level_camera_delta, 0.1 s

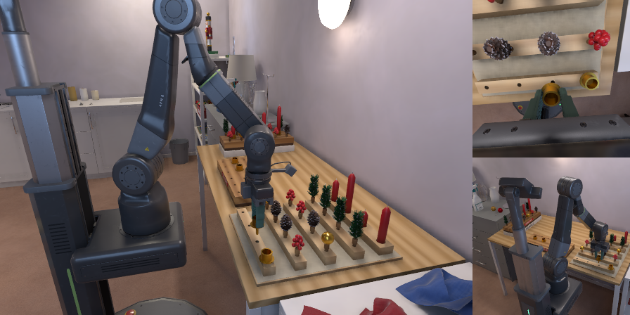R 54 443 704, 0 100 0, 22 0 -97, 29. Base. Camera 550, 0 35 94, 100 1 0

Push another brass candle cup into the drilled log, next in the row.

R498472534500500500498 B500500500
